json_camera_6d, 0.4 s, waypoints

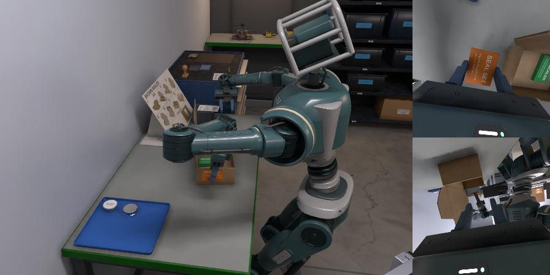R 100 -134 1686, 1 77 -64, 100 0 1, 40. L 25 135 1304, -20 86 47, 4 -48 88, 57. Base. Camera 863, -1 -88 -48
{"right": {"position": [0.100, -0.134, 1.686], "rotation": [-0.002, 0.639, 0.769, 1.000, -0.005, 0.007], "gripper": 0.040}, "left": {"position": [0.025, 0.135, 1.304], "rotation": [-0.979, -0.195, -0.061, 0.040, -0.477, 0.878], "gripper": 0.057}, "base": [0.000, 0.000, 0.000]}

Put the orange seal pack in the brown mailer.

{"right": {"position": [0.100, -0.134, 1.686], "rotation": [-0.002, 0.640, 0.768, 1.000, -0.004, 0.006], "gripper": 0.040}, "left": {"position": [0.024, 0.074, 1.452], "rotation": [-0.980, -0.170, -0.102, -0.009, -0.476, 0.879], "gripper": 0.055}, "base": [0.000, 0.000, 0.000]}
